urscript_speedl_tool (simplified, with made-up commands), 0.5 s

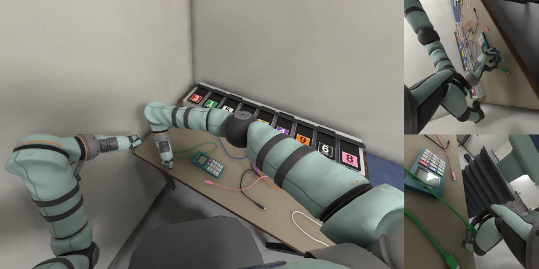R -121 542 244, -10 99 -3, 29 0 -96, 5, tips 14 27 90, 15 51 91, 5 36 56. L -225 395 255, -10 71 70, -99 0 -15, 18, tips 14 -18 90, 14 -61 91, 5 -36 62. Base. Head -9 46. Camera 1329, 2 82 58, 100 -2 0

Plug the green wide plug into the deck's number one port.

right: speedl(in_tool([0.019, -0.032, -0.112, 0.05, 0.00, 0.49]), a=5)
right: rq_move(255)
right: set_thumb([0.000, 0.000, 0.000])
right: set_index([0.000, 0.000, 0.000])
right: set_middle([0.000, 0.001, -0.005])
left: speedl(in_tool([0.000, 0.000, 0.000, 0.00, 0.00, 0.00]), a=5)
left: rq_move(199)
left: set_thumb([0.000, 0.000, 0.000])
left: set_index([0.000, 0.000, 0.000])
left: set_middle([0.000, 0.000, 0.000])
set_base([0.000, 0.000, 0.000])
set_head([0.00, 0.00])
